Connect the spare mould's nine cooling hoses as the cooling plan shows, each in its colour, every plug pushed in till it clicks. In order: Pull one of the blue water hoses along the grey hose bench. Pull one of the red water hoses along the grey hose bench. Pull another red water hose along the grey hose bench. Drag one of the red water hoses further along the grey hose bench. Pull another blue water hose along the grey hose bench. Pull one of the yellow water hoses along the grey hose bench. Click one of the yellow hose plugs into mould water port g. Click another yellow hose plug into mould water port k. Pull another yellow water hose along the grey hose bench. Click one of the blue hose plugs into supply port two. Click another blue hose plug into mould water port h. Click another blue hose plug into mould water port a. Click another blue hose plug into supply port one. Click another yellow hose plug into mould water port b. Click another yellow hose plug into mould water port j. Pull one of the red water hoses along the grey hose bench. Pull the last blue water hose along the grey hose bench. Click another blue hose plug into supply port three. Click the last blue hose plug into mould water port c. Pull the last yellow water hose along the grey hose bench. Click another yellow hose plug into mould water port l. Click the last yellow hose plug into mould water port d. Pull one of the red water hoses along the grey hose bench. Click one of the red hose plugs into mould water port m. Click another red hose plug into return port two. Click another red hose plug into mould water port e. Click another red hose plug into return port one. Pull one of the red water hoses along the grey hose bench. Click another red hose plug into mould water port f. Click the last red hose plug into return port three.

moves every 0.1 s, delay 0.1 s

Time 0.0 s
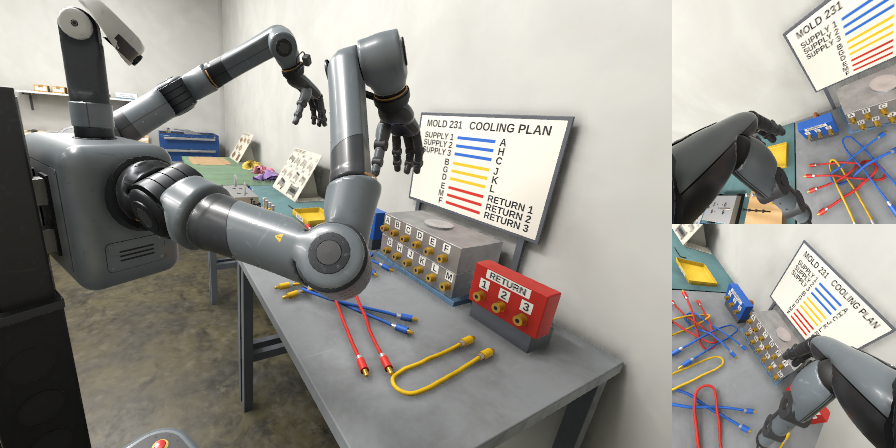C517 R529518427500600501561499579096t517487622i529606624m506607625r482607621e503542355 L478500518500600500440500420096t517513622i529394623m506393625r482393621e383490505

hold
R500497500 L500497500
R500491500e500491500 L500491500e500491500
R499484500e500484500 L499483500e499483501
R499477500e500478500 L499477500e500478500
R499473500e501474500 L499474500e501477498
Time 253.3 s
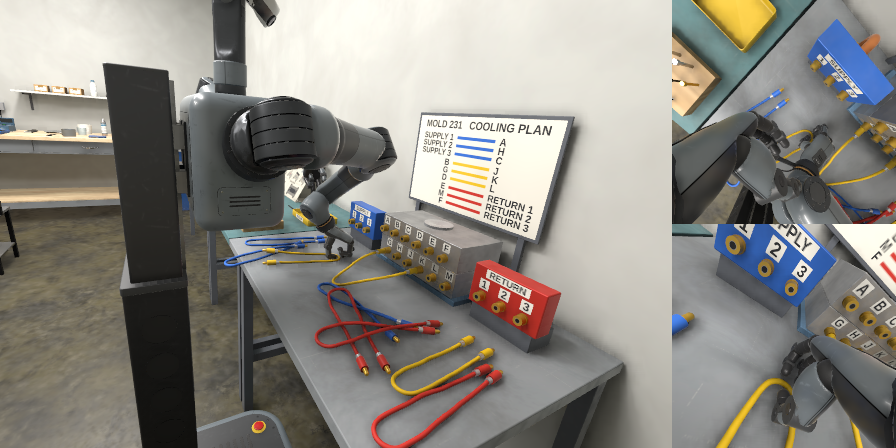C517 R510611517500600501596500528007t518530607i525563608m506544575r487540567e523513447 L490553535533550420519413454047t517485624i526421625m506421625r487459566e394484546

Rt500502500i500496500
Ri500496500
R500504500t500502501i500496501
Rt500502501i500496501
Rt500503501i500496501
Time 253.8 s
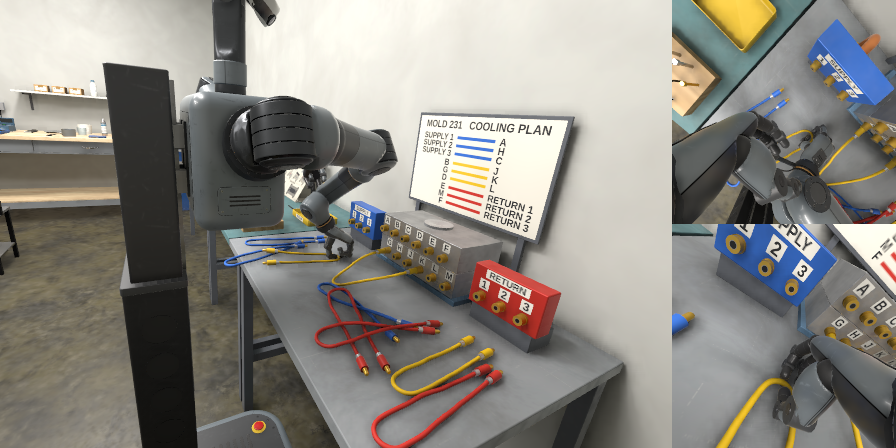C517 R510611517500600501596500527002t518532607i525557608m506544575r487540567e523513447 L490554535533550420519413454047t517485624i526421625m506421625r487459566e394484546

Rt500503501i500496501
Rt500503501i500496501
Rt500504500i500495500
Rt500504500i500501500
Rt500503499i500496498
R499505499t501511495i499489493m500500497r500500497
Rt503517491i499483489
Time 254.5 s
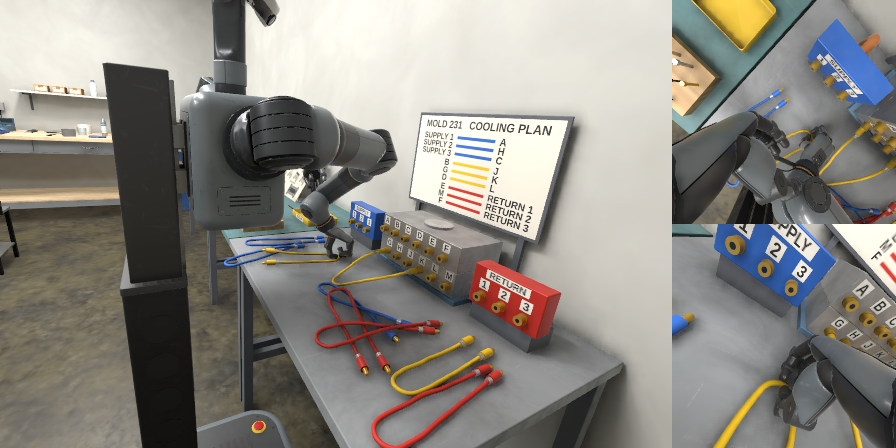C517 R510611517500600501596500527000t518535607i525555609m506544575r487540567e523513447 L490554535533550420519413454047t517485624i526421625m506421625r487459566e394484546

Rt503519490i499482488m500500497r500500497
Rm500500497r500500497
Rm500500497r500500497
Rm500500497r500500497e503507496
Rm500500497r500500497
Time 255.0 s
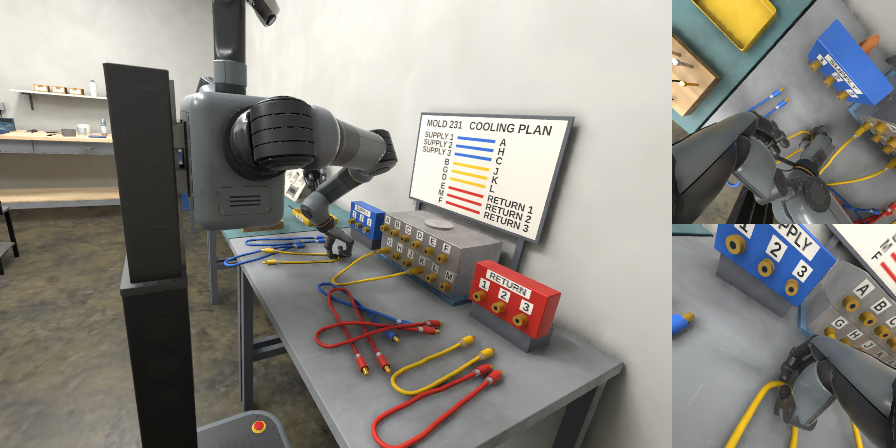C517 R510611517500600501596500528000t518535607i525553608m506544569r487540561e523514446 L490554535533550420519413454047t517485624i526421625m506421625r487459566e394485546

Rm500500497e501508498
Rm500500497r500501497e502509496
Rm500500497
R499502499
R499498499500500499500m500501498r500501499
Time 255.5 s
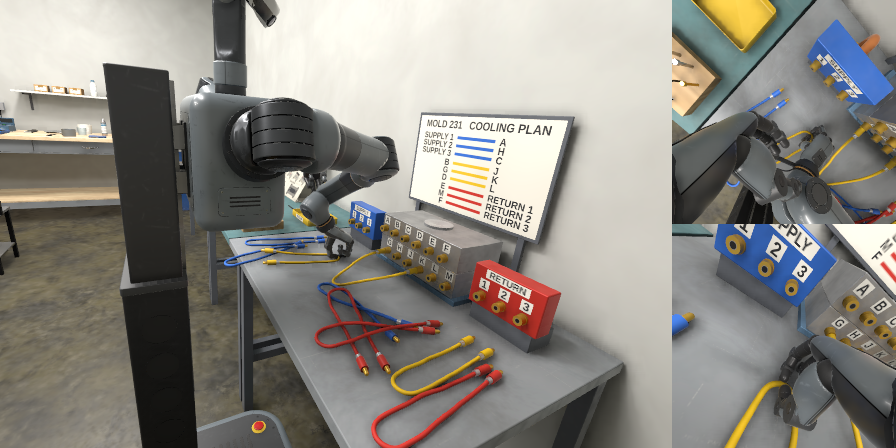C517 R510611517500600501596500528000t518535607i525553608m506544565r487541557e524517445 L491554535533550420519413454047t517485624i526421625m506421625r487459566e394485546

R499492499500500497500
R499485500501500495500t503520489i499482487r500501499
R498478501501500494500i499481487
R499472502502500493500e500485502
R500467503502500492500i499481486
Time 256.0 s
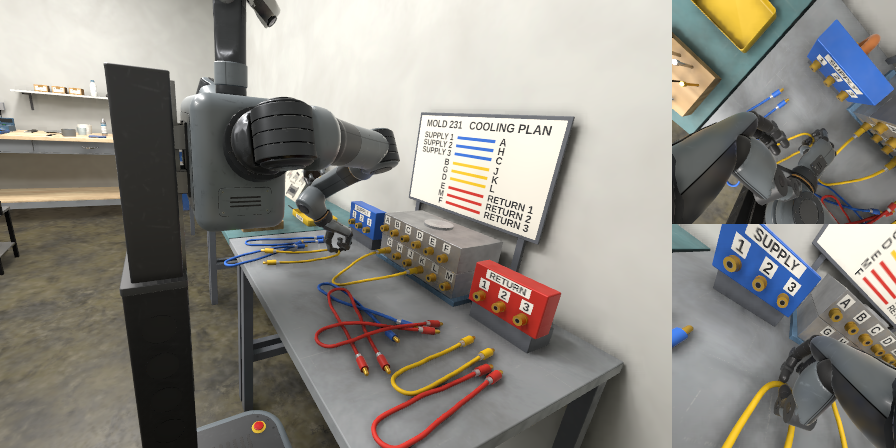C517 R509602518509600503596490527000t518535608i524553609m506545564r486542556e524511446 L491554535533550420519413454047t517485624i526421625m506421625r487459566e394485546

R501463505502500492500t503521488
R500460506501500491500
R500459506501500491500
R500459506502500491500
R500459505502500491500
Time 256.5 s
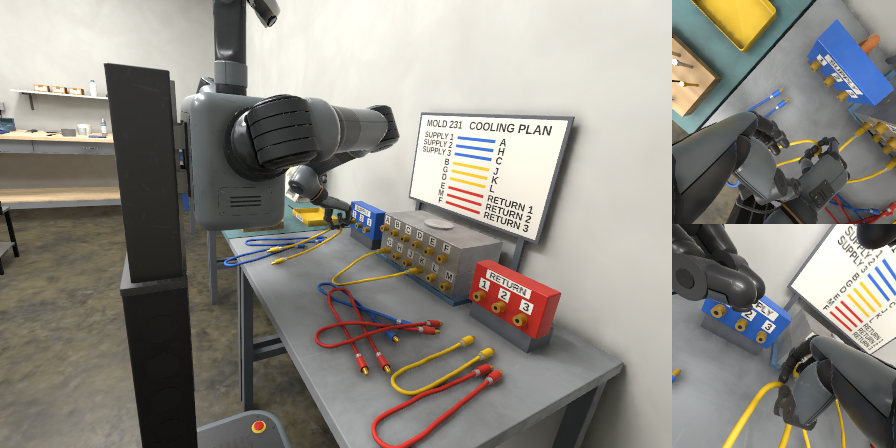C517 R510580521526596508593473527000t518535608i524553609m506545564r486542556e521497448 L491554535533550420519413454047t517485624i526421625m506421625r487459566e394485546

R498459504502500492500
R497459503502500493500
R495459502501500494500
R494459501501500494500
R491459500501500495500
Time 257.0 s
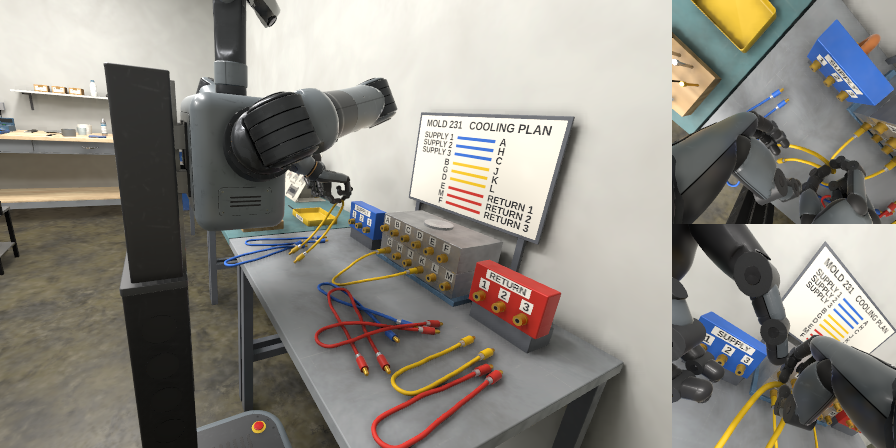C517 R508557522538592512588460526000t518535608i524553609m506545564r486542556e518484448 L491554535533550420519413454047t517485624i526421625m506421625r487459566e394485546

R490460498501501496500
R490461497501501497500
R490463498500500497500
R491467498500500497500
R492471498500500498500
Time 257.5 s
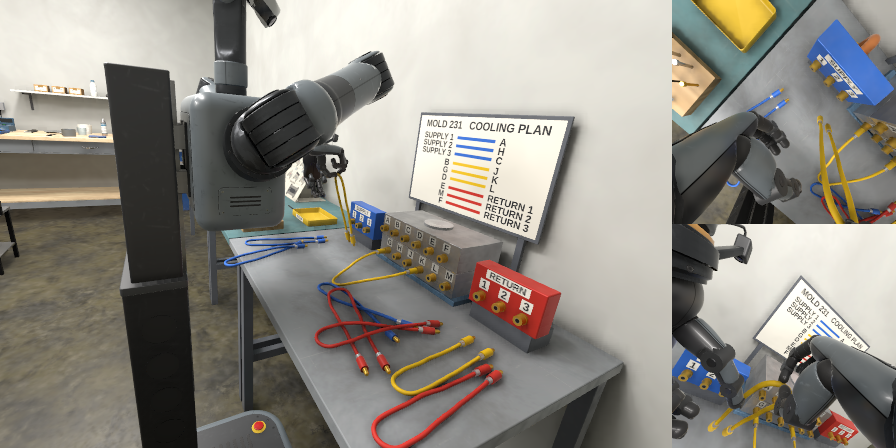C517 R503536521544589513586455525000t518535608i524553609m506545564r486542556e514472445 L491554535533550420519413454047t517485624i526421625m506421625r487459566e394485546

R494477499500500498500e499494497
R495484499e500499499
R497489499501500499500i498481485
R498492499501500499500
R499496499
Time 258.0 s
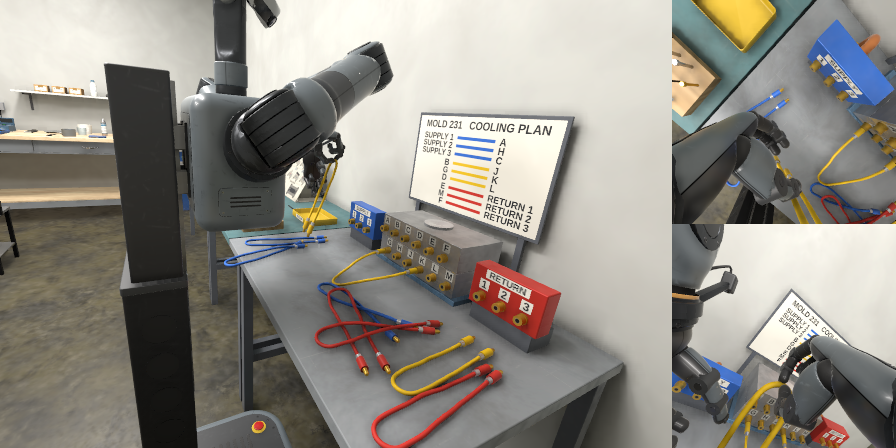C517 R501527520546588514585452524000t518535608i524553609m506545564r486542556e513470444 L491554535533550420519413454047t517485624i526421625m506421625r487459566e394485546

hold
hold
hold
hold
hold
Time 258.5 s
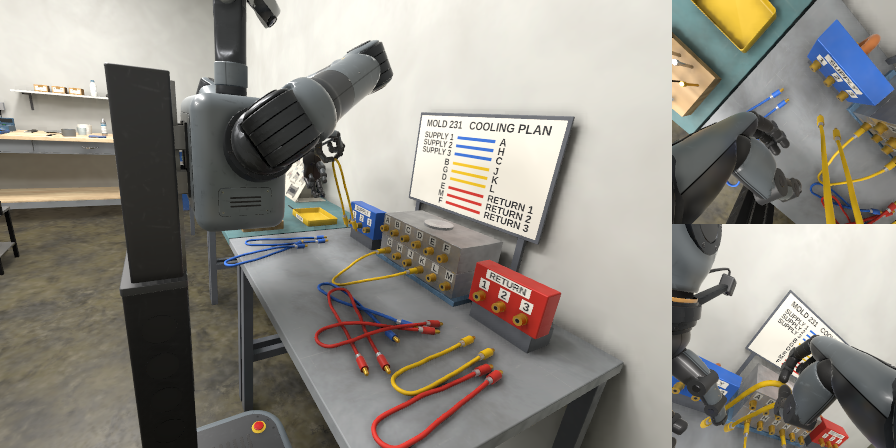C517 R501527520546588514584452524000t518535608i524553609m506545564r486542556e513469444 L491554535533550420519413454047t517485624i526421625m506421625r487459566e394485546

L496500502
R500499500 L491500506
L484500512
L477500516
L474499518
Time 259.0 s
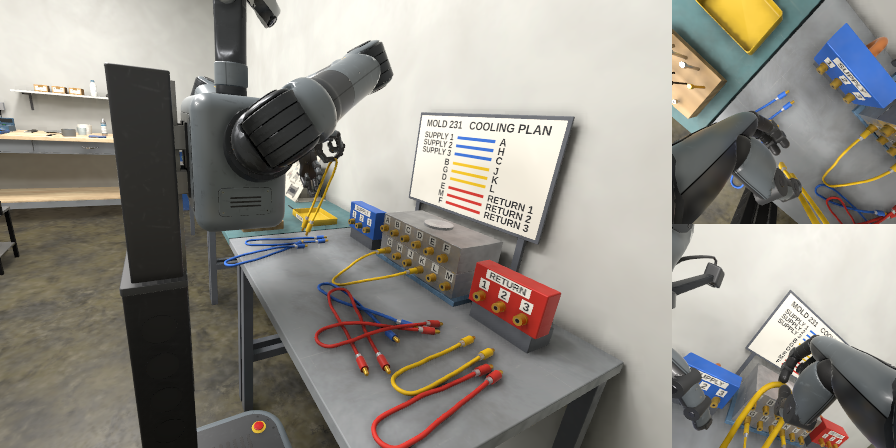C517 R501527520546588514584452524000t518535608i524553609m506545564r486542556e513469444 L484554539533550420519413454047t517485624i526421625m506421625r487459566e389484542

L475499518
L482500513e488502492
L489500508
hold
L499500501
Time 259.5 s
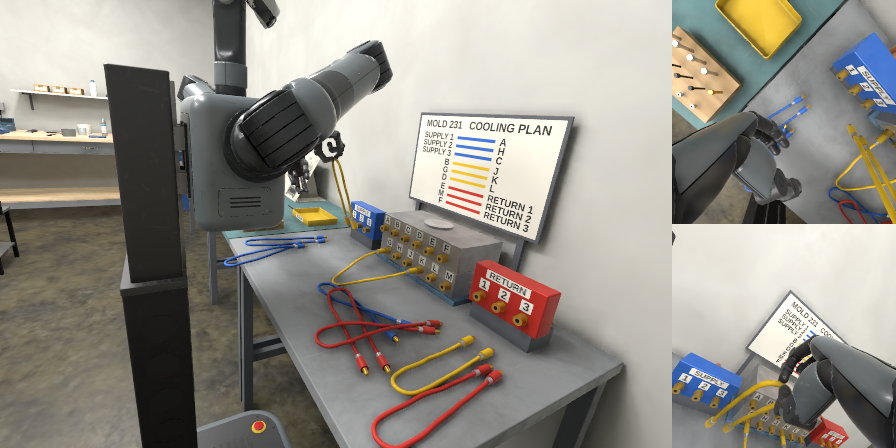C517 R501527520546588514584452524000t518535608i524553609m506545564r486542556e513470444 L475553545533550420519413454047t517485624i526421625m506421625r487459566e383485538

hold
hold
hold
hold
R500500499500501500500
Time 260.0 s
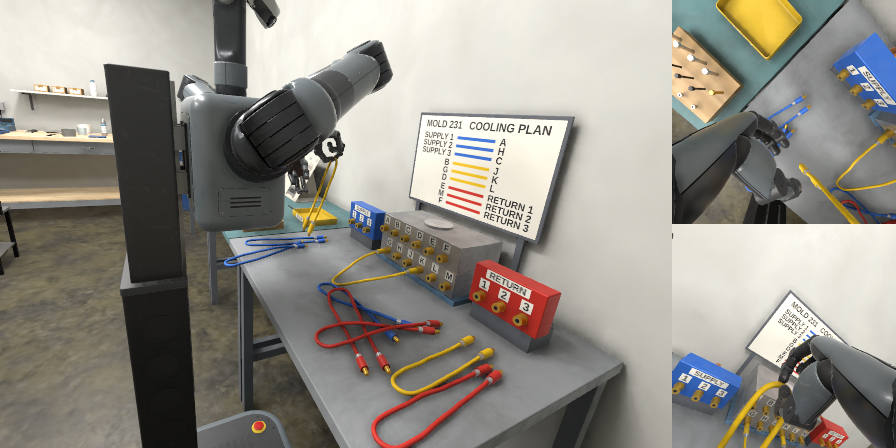C517 R501527520546588514584452524000t518535608i524553609m506545564r486542556e513470444 L475554545533550420519413454047t517485624i526421625m506421625r487459566e383485538

R501500497500502501500
R502500496500504502500
R503500496500505502500e498497500
R503500495501506503500e499497500
R504500493501508504500e502500499
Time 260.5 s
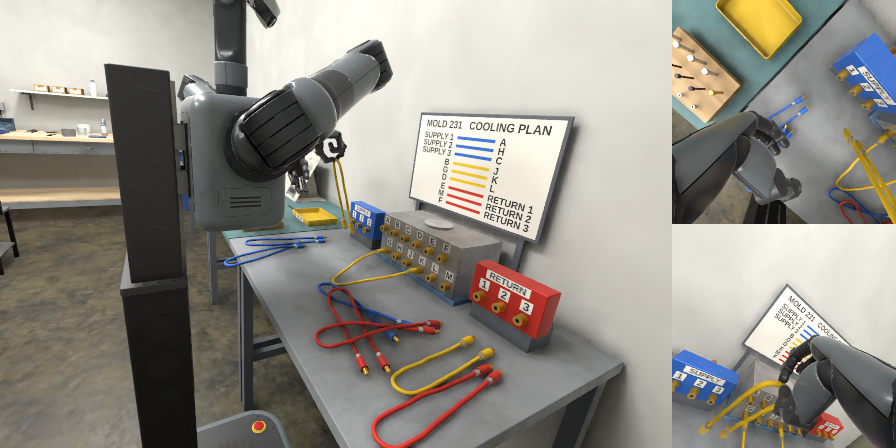C517 R502527518544589511588455517000t518535608i524553609m506545564r486542556e513469444 L475553545533550420519413454047t517485624i526421625m506421625r487459566e383484538

R505501491500510505500e501498498
R506501489500511506500e498495498
R507500488501513507500e499493496
R508500487501515508500e499493496
R509501486501516508500e499491495
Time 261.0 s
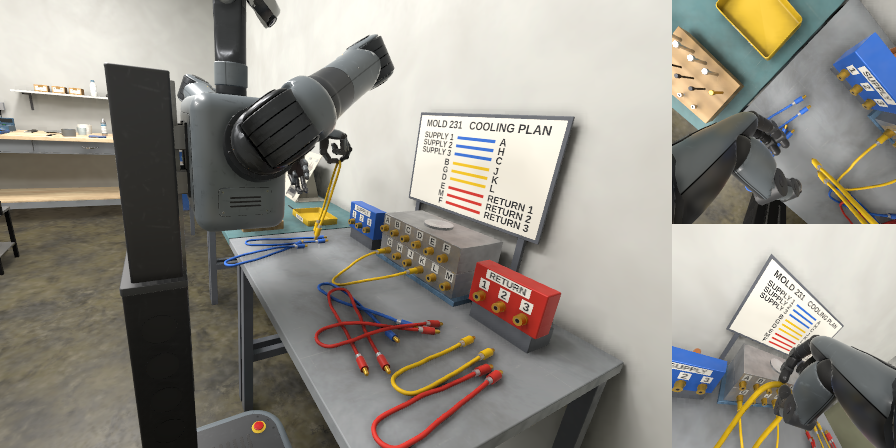C517 R505528512534594502594466496000t517535608i524553609m506545564r486542556e513467442 L475554545533550420519413454047t517485624i526421625m506421625r487459566e383484538

R509501485501516508500e498490494
R509501485501516507500e497489493
R509501485502517507500e497489493
R508501485502517507500e497488493 L500499499
R509501484501517506500e497489493
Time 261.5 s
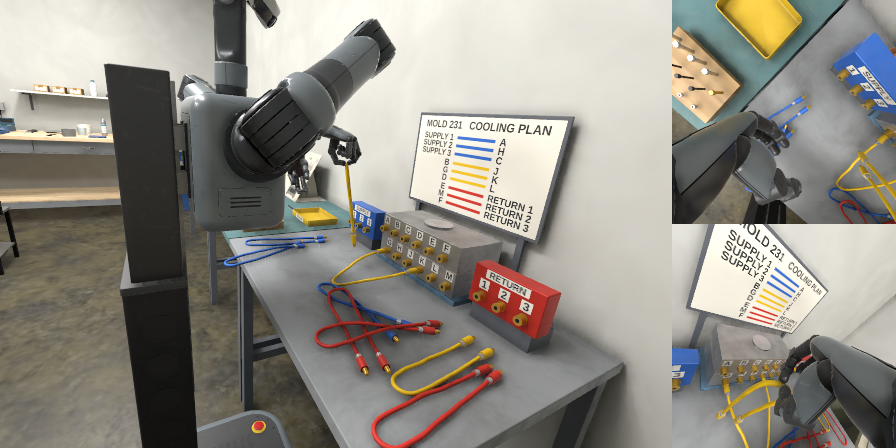C517 R510529504520598496592480465000t517535608i524553609m506545564r486542556e512461439 L475553545533550420519413454047t517485624i526421625m506421625r487459566e383484538

R510501484501517505500e496489493
R509501484502517505500e496489493
R509501484502518504500e496489493
R509502483501518504500e496491494
R509502483501518503500e501495493
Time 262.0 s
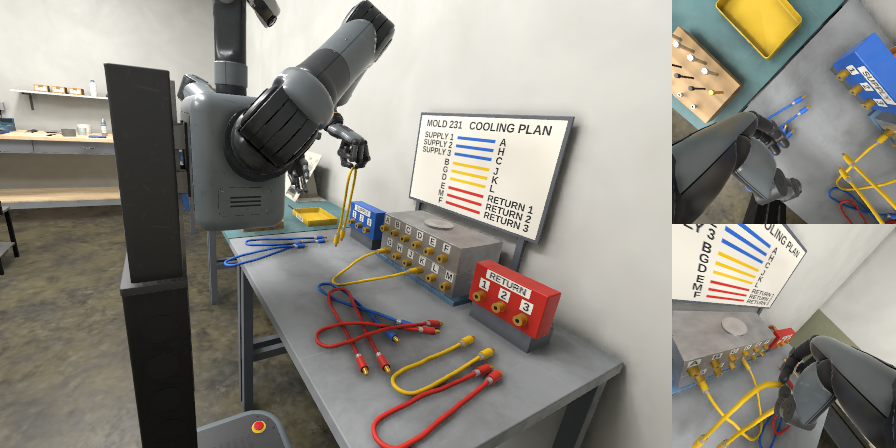C517 R515531495509599494576489436000t517535608i524553609m506545564r486542556e510455435 L475553545533550420519413454047t517485624i526421625m506421625r487459566e383484538

R509502483502518502500
R509502483501517502500
R509502483501517502500
R509502483501518501500
R509502483501518500500
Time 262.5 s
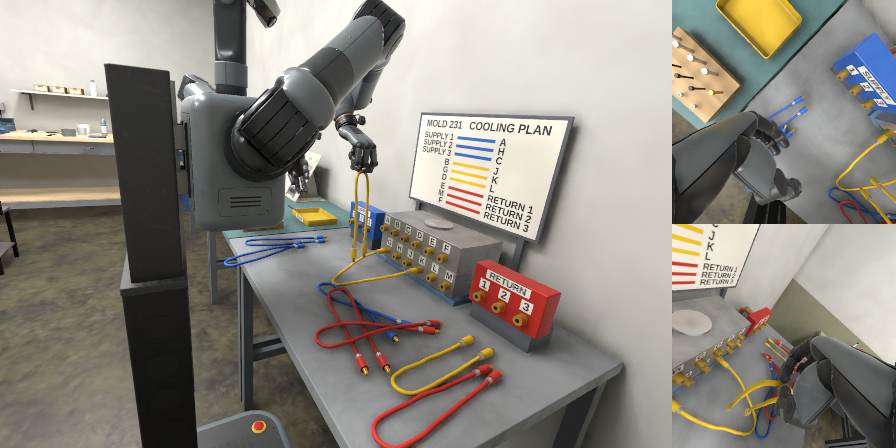C517 R521532486504600495550493414000t517535608i524553609m506545564r486542556e516455430 L475553545533550420519413454047t517485624i526421625m506421625r487459566e383484538

R509502483502518501500
R509502483502518501500
R509503483501518501500
R509502483501518500500e508499487
R509502482501518500500e508498486
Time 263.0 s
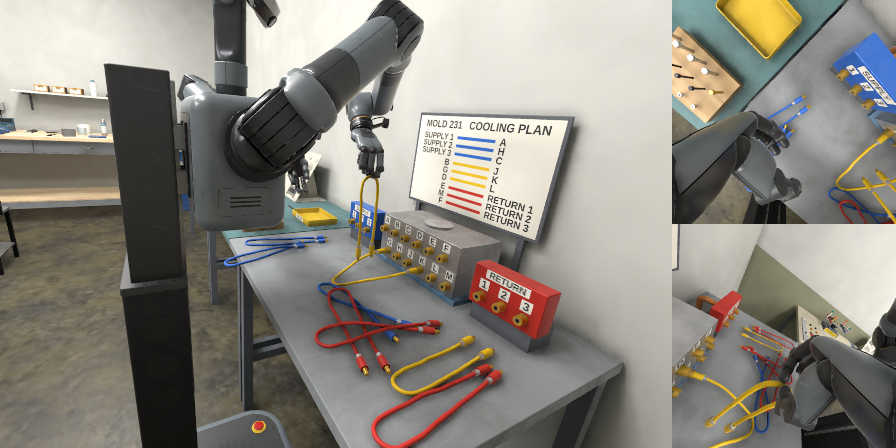C517 R526533477502600497518497402000t517536608i524553609m506545564r486542556e523456423 L475553545533550420519413454047t517485624i526421625m506421625r487459566e383484538

R508502483502518500500e509499484
R508502483502518500500
R508502483501518500500
R509502483501517501500
R509502483501518501500
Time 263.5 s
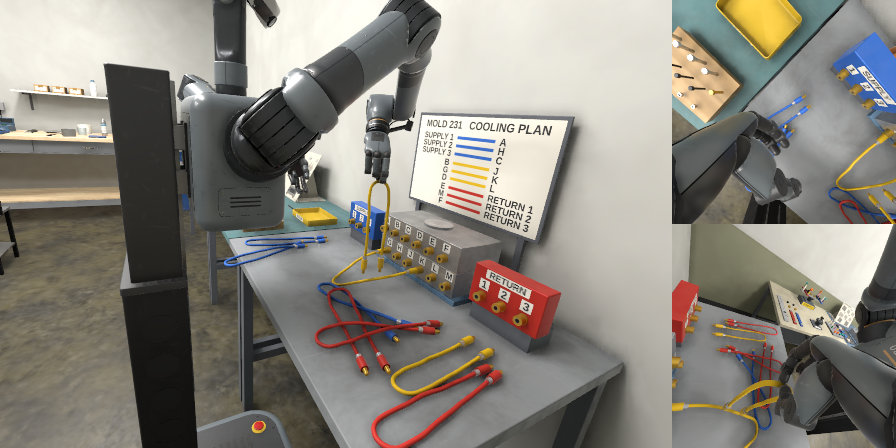C517 R531535468500600500483500401000t517536608i524553609m506545564r486542556e529456414 L475553545533550420519413454047t517485624i526421625m506421625r487459566e383484538

R508502483500518501500
R508502483499518501500
R509502483499518501500
R509502483498518502500
R509502484498517503500
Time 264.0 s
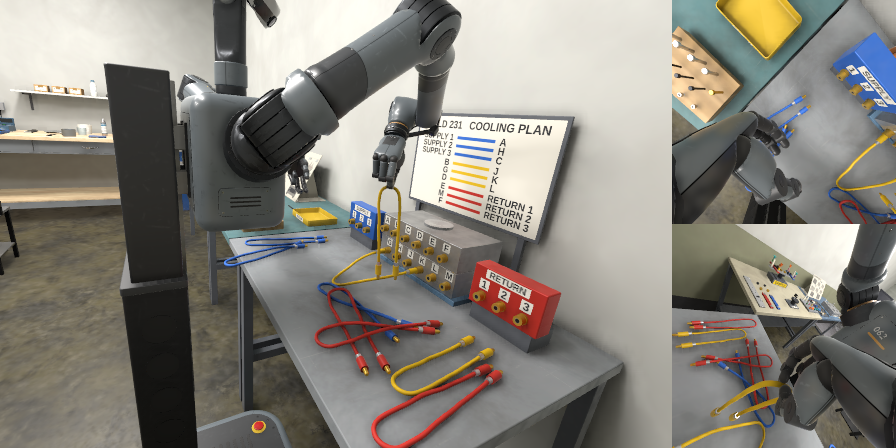C517 R536536459498600498450498413000t517536608i524553609m506545564r486542556e534458405 L475553545533550420519413454047t517485624i526421625m506421625r487459566e383484538

R509503484498517503500
R509503484497517503500
R509502484496517503500
R508503484496517504500
R506505483497517504500
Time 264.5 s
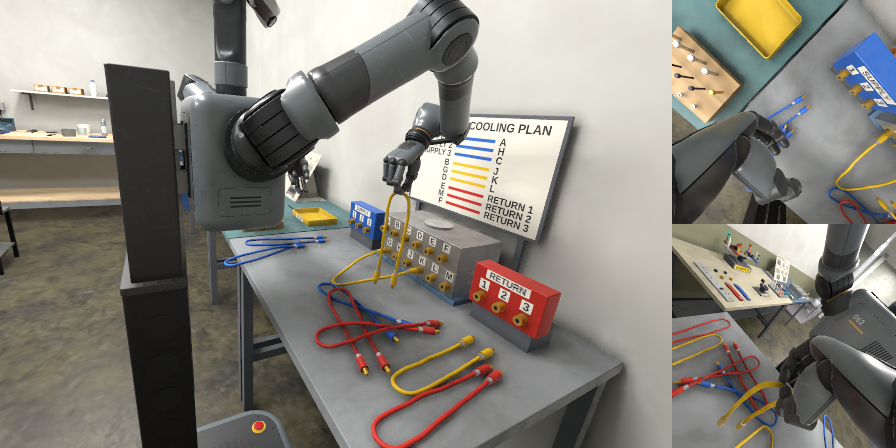C517 R541537451491599494425489434000t517536608i524553609m506545564r486542556e538462397 L475553545533550420519413454047t517485624i526421625m506421625r487459566e383484538

R504508482497518504500e509513477
R500511480497517503500e509514474
R491520479497514503500e507515472
R481527480498511502500e506516472
R473531483499507500500e505518474
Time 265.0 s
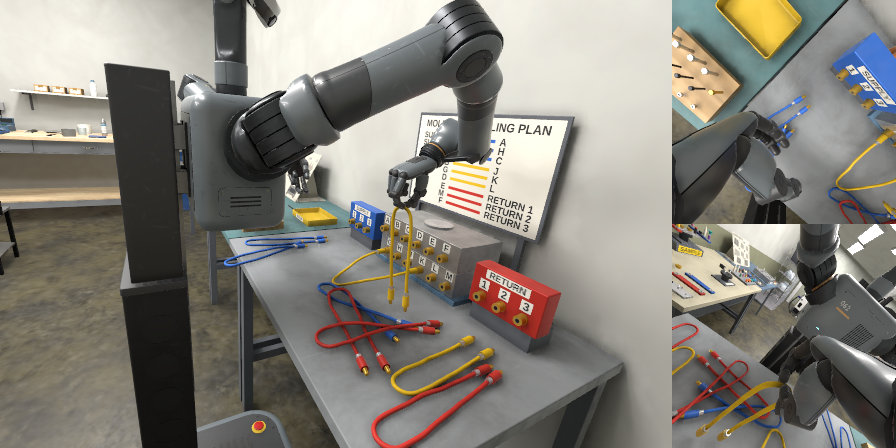C517 R539547440483598492410482459000t516536608i524553609m506545564r486542556e543469383 L475553545533550420519413454047t517485624i526421625m506421625r487459566e383484538

R468532486e504517479
R466533487501500499500
R466531488501500498500
R465531487501500498500e503515487
R465531487501500498500e504517488
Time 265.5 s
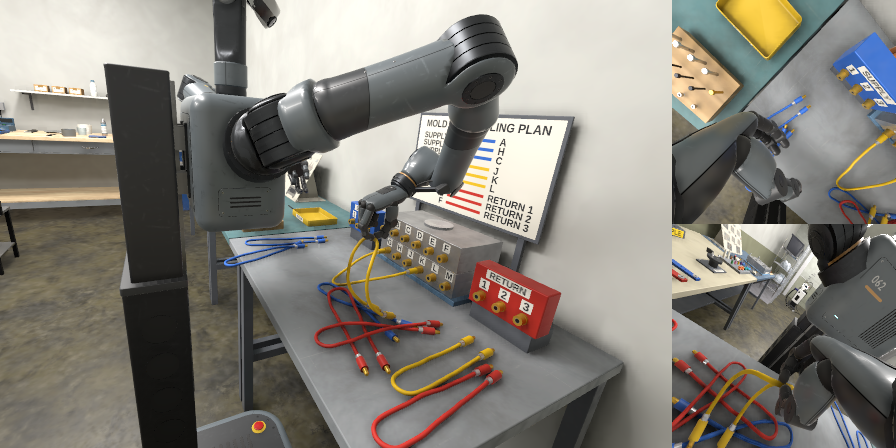C517 R521564432486599493409485461000t516536608i524553609m506545564r486542556e545477374 L475553545533550420519413454047t517485624i526421625m506421625r487459566e383484538

R467531487501500498500e503512494
R468533488502500497500
R470536489502500497500
R473538489501500497500e508523502
R476540490501500497500e509527504
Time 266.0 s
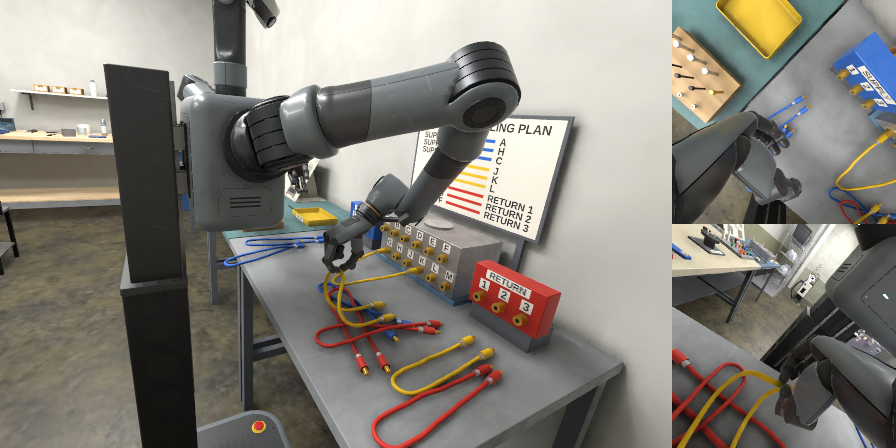C517 R504584424492600496408491461000t516536608i524553609m506545564r486542556e548486374 L475553545533550420519413454047t517485624i526421625m506421625r487459566e383484538

R478540491502500497500
R481538492502500497500
R484535493502500497500
R486530494501500497500e504522510
R487525495501500497500e503521506
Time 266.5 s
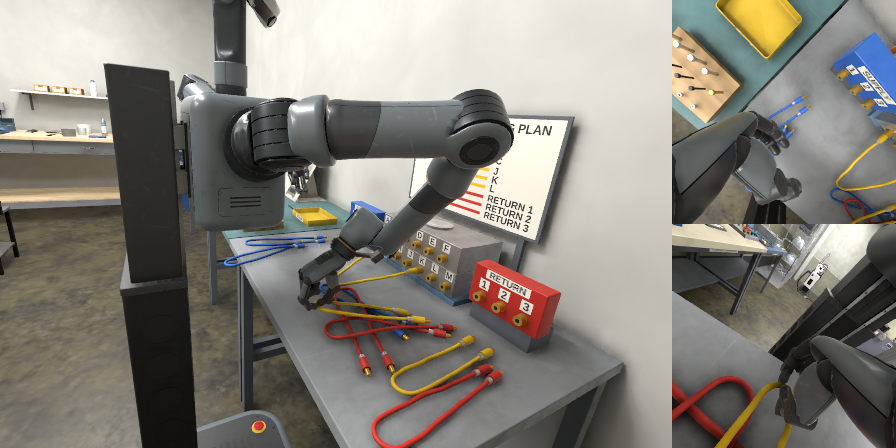C517 R494604420498600498408497461000t516536608i524553609m506545564r486542556e551499381 L475554545533550420519413454047t517485624i526421625m506421625r487459566e383484538

R488518495e502516502
R488511495501500499500e500512504
R491506497
R494503498
hold
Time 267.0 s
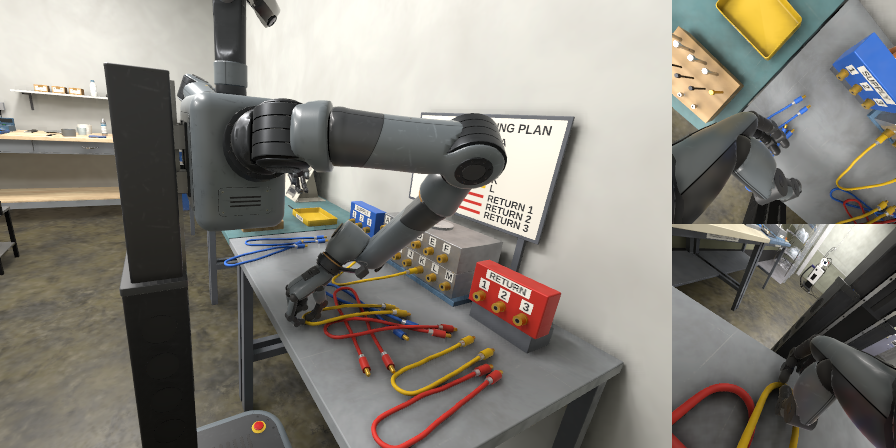C517 R488610418500600500408500461000t516536608i524553609m506545564r486542556e552505383 L475553545533550420519413454047t517485624i526421625m506421625r487459566e383484538

R499500499
hold
hold
Rt504520489i498481486
Rt502512499i499490497m500499502r500500502
Rt501492510i501511509m500500506r500498506
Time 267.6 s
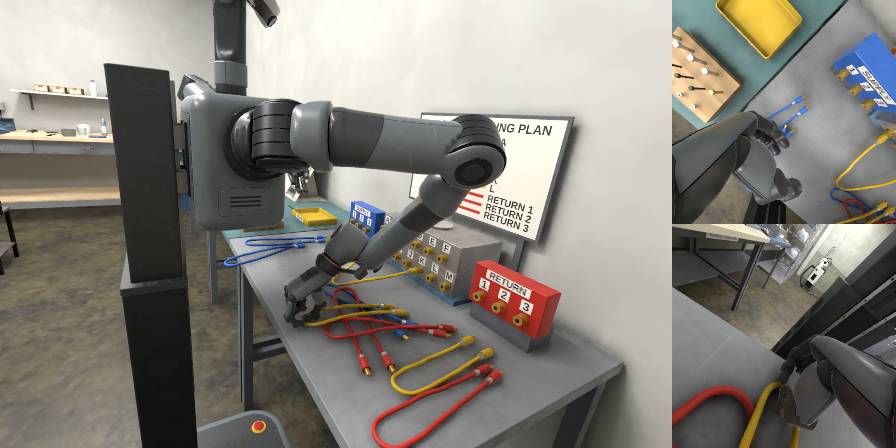C517 R488610418500600500408500461000t516536609i524553610m506545564r486542557e552505383 L475553545533550420519413454047t517485624i526421625m506421625r487459566e383484538

Rt501476512i502530512m500499510r500499507
Rt501466511i503538511m500500509r500500507
Rt500463507i503537506r500499505
Rt500466503i503532502m500500502
Rt499471499i502523498
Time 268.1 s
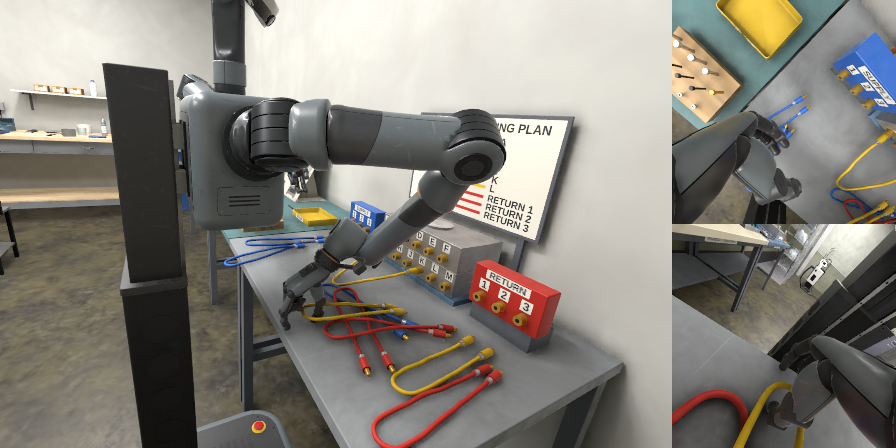C517 R487608417500600499408500461039t518513622i528594623m506544575r487540566e552503383 L474553545533550420519413454047t517485624i526421625m506421625r487459566e383484538

Rt499472498i500501500
Rt499477497i499490501
Rt499488498i499488502
R503504501t499500500i499490501
R504502502t500506501i499489501
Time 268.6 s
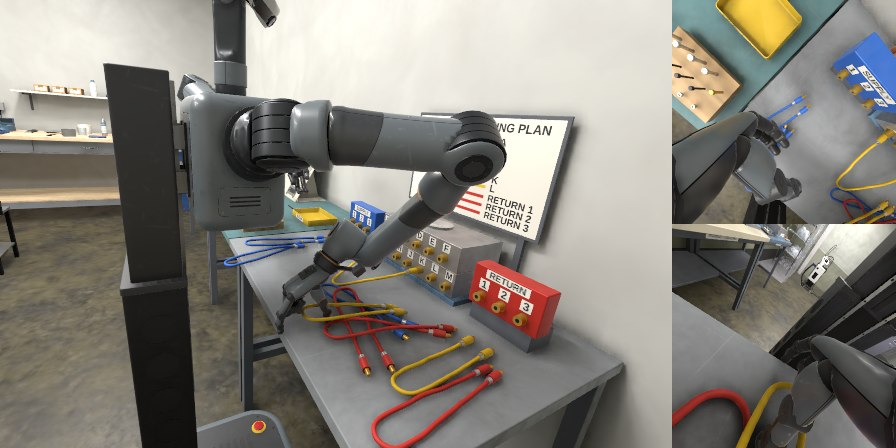C517 R488609417501600500408501461070t517484619i528597623m506544575r487540566e552504383 L475553545533550420519413454047t517485624i526421625m506421625r487459566e383484538

R504500502t500510502i499487501
R504499501t500512502i499486501
R504498501t499511501i499488500
R503496501t500511500i499488500
R504492502t500508500i499488500
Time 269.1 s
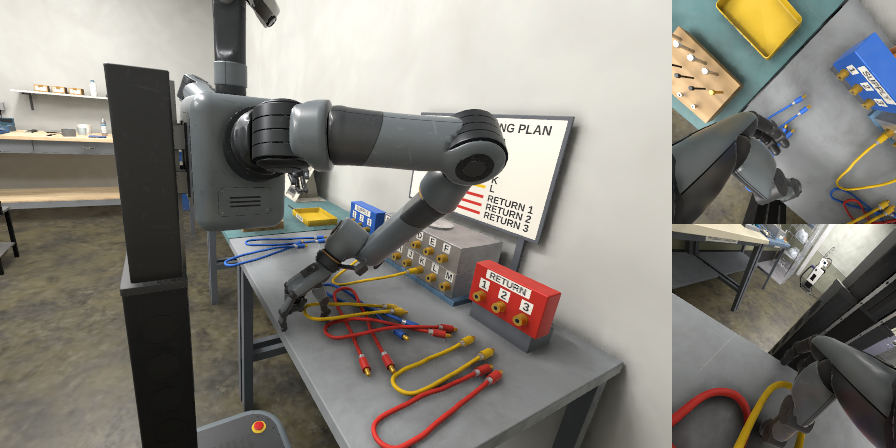C517 R489607418500600500408500461049t517499621i527584623m506544575r487540566e551503381 L475553545533550420519413454047t517485624i526421625m506421625r487459566e383484538

R502486501t500505501i500502500
R501473501i501506500
R500463500t500501501i501507500
R500468500
R500478500
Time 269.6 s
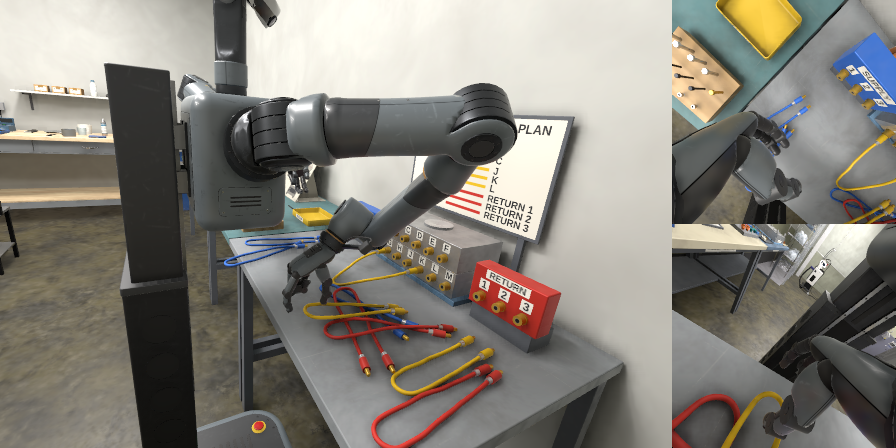C517 R489593418500600500408500461046t517503622i527588623m506544575r487540566e549493375 L475553545533550420519413454047t517485624i526421625m506421625r487459566e383484538

R500489500
hold
hold
hold
R501497499t500502498i500497496 L498502499501498500500t500496500i500503500m500503500
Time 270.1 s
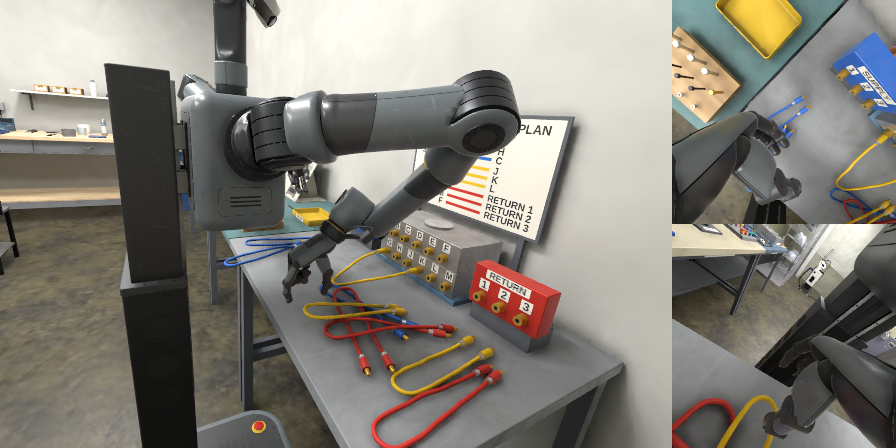C517 R489590418500600500408500461046t517503622i527588623m506544575r487540566e549491374 L475553545533550420519413454047t517485624i526421625m506421625r487459566e383484538

R504494499t500507491i499492489 L495505497503496501500t500494500i500505500m500505500
R508490499t501511489i500492491 L492508495506492503500m500505500
R512487499500499500500t501509498i500494500m500500499r500500499 L490511493508488504500t500496500i500505500m500505500
R518487500499497500500t500499499i500500498m500500501r500500501 L488514493508486505500t500496500i500505500m500505500
R523489502499496500500t500501495i500498495m500500501 L488517494508486506500i500505500m500505500e490500490
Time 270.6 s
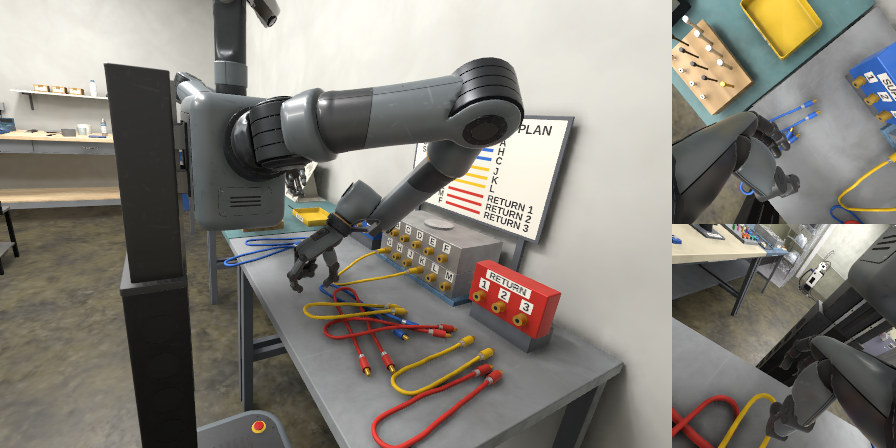C517 R495584418500600500409500459031t517514616i527579616m506544574r487540566e547487369 L471559543543560433533420449034t517478624i526428625m506428625r487459566e378483533

R528492504499494500500t500507497i499492496m500500499r500501499 L490518495508486507500t500496500i500505500m500505500
R532494506499492500500t500499498i500501498m500500499r500501500e500493505 L491519496508486508500t500496500i500505500m500505500
R534496505500490499500t500501500i500500499e501493508 L491519497507486509500t500496500i500505500m500505500
R535497504501488498500t500507498i499494497m500500498r500500498 L492519497507486509500t500496500i500505500m500505500
R535496502503486497500t500500498i500501500m500500501r500499500 L493520497506486510500t500496500i500505500m500505500
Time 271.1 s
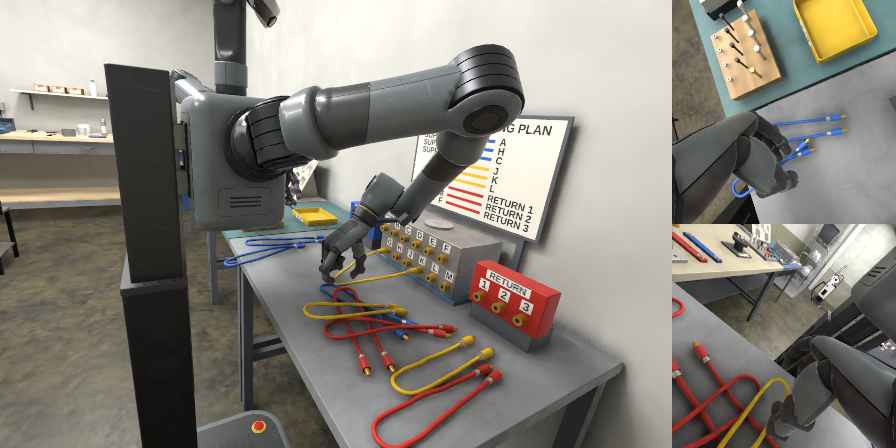C517 R512581421501600500417501444027t517517611i527575610m506544574r487541566e546484370 L466570541547575454558434451021t517473624i525435625m506436625r487459566e378482532

R534496500505484496500t500505498i500495497m500500499r500500499 L493519497505486510500t500496500i500505500m500505500
R530495498506484495500t500495497i501505499m500500502r500500502 L493517497505488509500t500495500i500505500m500505500
R526494495507484495500m500500501r500500501 L493516497505489509500t500495500i500505500m500505500
R523494493508484495500t500496499 L493514497504490509500t500495500i500505500m500505500
R520494492509485495500 L493512496503491508500t500495500i500505500m500505500
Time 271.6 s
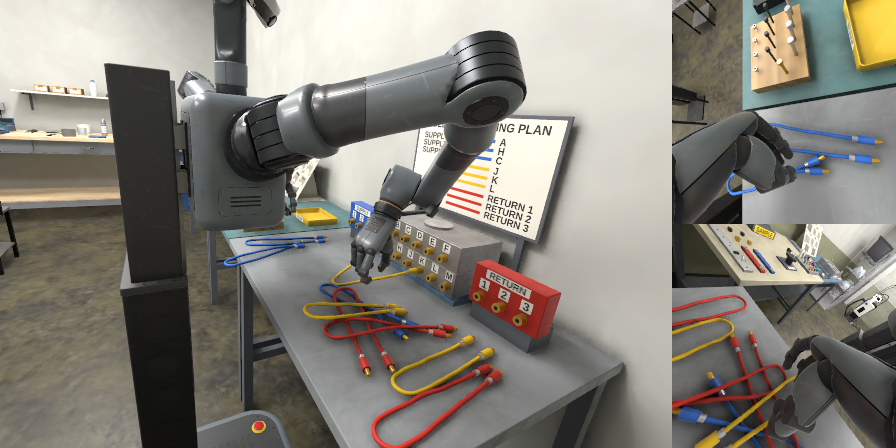C517 R529578421506599514438515423029t517515608i527577609m506544575r487540567e543481364 L462580540541586471578450462006t517466624i524443625m506444625r487459566e386482539

R518493492509485496500 L494512495503491507500t500495500i499505500m500505500
R516493491509486496500 L494511495503491507500t499495500i500505500
R514492490510486496500 L494510495503492507500t499495500
R513492489510486496500 L493509495503493507500t500496499i500503499m500503499
R512492489510486496500 L493508495502493506500t502485494i499508496m500507496r500500498
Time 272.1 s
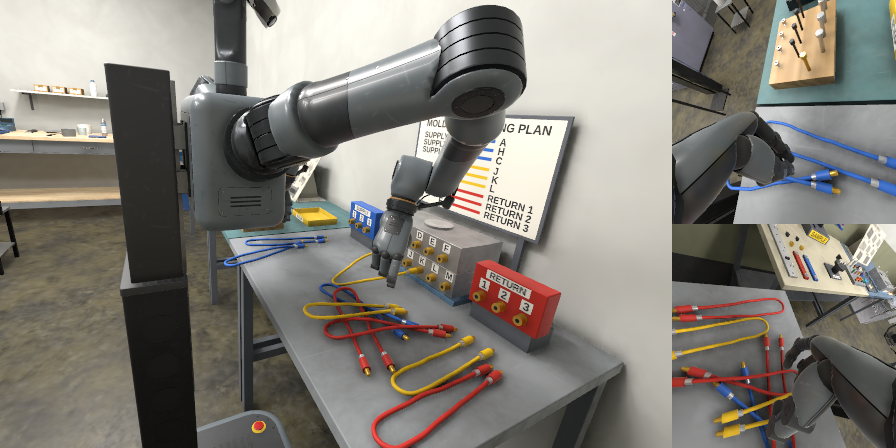C517 R538574417506594535463534414029t517515608i527578609m506544575r487540567e534480348 L458586538533593482589463473000t516460624i524448625m506449625r487459566e393485545

R510491488511486497500 L493508494502492506500r500500497
R509491488511486497500 L492507494503492506500t501491497i500505498m500503498r500500497
R509491488511487497500 L492507493503493506500t501498499i500502499m500500501r500500497
R508491488511487497500 L492506492502493506500r500500497
R507491487511486498500 L492506492502493505500t500498499i500502500r500500497
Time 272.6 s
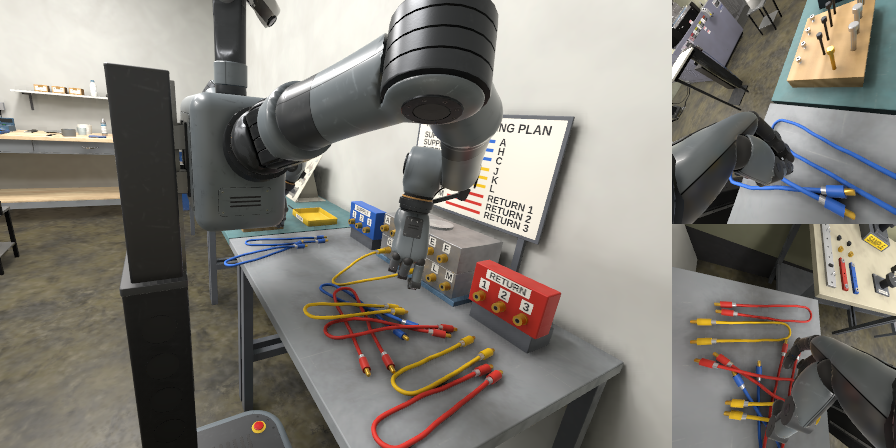C517 R543568411499584554488554417029t517515608i527578609m506544575r487540567e517484331 L454590534524596490596474486000t517459623i524448624m506450625r487459562e398488549

R507490487512486498500 L492505492502493505500m500501499r500499498
R507489487512486498500 L491505492502493505500
R506489488511486499500e469513486 L490504491502493505500r500500501
R506489488511486499500e472513489 L490504490502492505500i500502499r500500501
R506489488511486500500e476510491 L490504490502492505500
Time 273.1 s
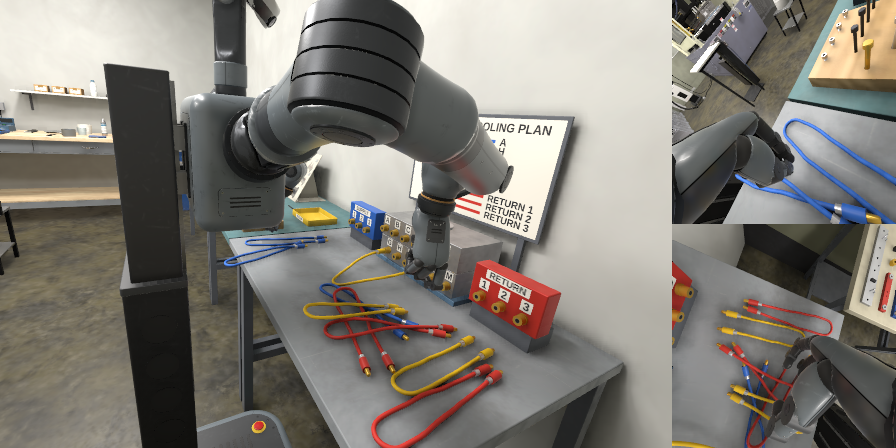C517 R547562405483570569510571430029t517515608i527578609m506544575r487540567e500490321 L448593529516599497599484499000t516459623i524448625m506450624r487459561e402490551

R507489488511486500500e482508494 L490504490501492506500
R507488488511485500500 L490504489501491506500t501497499
R508488488510485501500 L490505490501491506500t501496499i500503499
R510489490509486502500 L490506491501491506500
R511489492509487502500 L492506493500491506500
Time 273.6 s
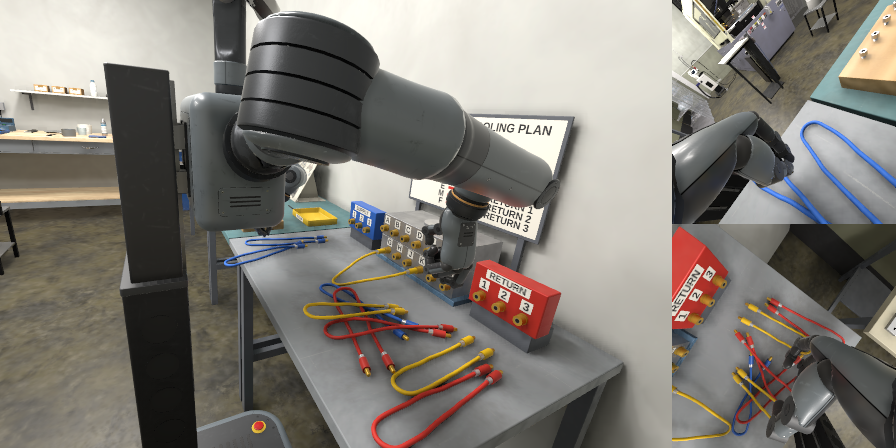C517 R551555399461556574525583450029t517515608i527578609m506544575r487540567e495493319 L443595524505600501599495515000t517459623i524448625m506450624r487459561e406493554

R509492494506490502500 L495506495499493504500
R506496497504494502500 L498505498500495503500
R503498499502497501500 L499502499t500497499i500502499
hold
hold
